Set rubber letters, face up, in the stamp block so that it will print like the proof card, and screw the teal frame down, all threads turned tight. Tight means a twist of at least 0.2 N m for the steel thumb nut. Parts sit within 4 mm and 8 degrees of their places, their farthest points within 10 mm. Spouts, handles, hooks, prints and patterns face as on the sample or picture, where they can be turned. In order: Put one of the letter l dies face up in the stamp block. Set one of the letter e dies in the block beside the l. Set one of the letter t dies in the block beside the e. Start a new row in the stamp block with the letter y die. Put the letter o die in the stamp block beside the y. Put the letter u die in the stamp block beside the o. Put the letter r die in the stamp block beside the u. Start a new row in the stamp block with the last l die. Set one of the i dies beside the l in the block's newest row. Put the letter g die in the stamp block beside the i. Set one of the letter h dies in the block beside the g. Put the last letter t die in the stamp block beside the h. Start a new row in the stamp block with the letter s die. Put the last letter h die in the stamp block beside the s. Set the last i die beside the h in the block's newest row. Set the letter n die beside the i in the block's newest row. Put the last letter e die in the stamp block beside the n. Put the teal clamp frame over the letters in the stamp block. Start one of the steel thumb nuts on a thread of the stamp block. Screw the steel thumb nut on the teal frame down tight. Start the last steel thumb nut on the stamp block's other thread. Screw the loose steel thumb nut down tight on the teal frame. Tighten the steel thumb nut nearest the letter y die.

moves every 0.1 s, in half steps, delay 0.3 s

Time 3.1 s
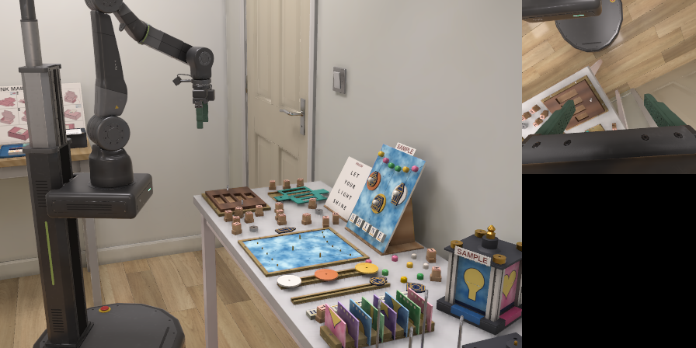C515 R448597760500600500506500600110e375488733

B514465517
B517459520
B520453522
B522448525
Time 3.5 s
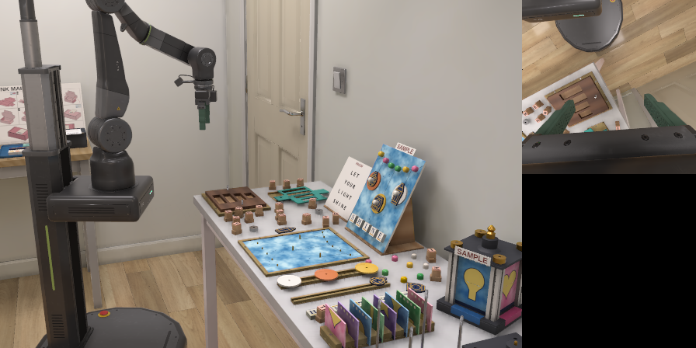C515 R451597751500600500502500600110e379488722

B523445527
B525442529
B527439530
B528436531
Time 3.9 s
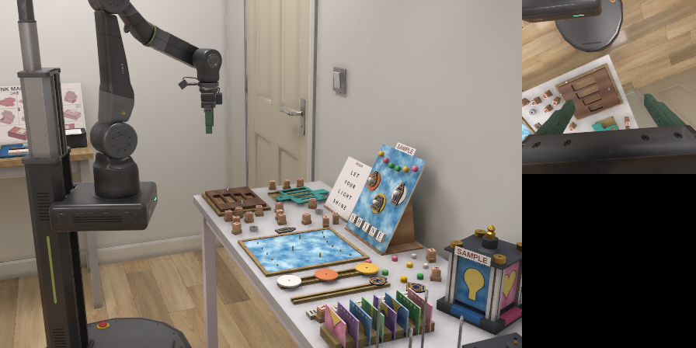C515 R458597736500600500494500600110e389488701

B528435531
B527436531
B527437531
B527438531
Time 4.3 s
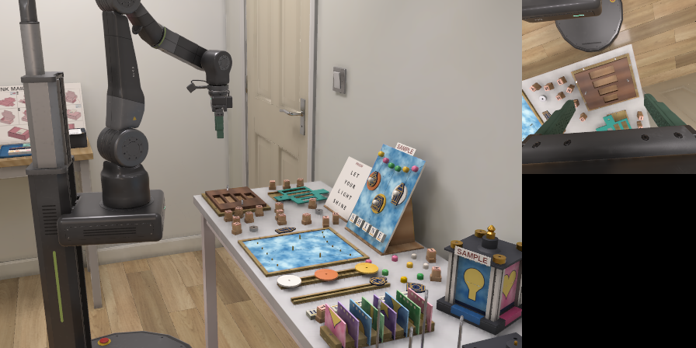C515 R469597714500600500484500599110e402488676

B526440529
B524444527
B522448525
B520452524
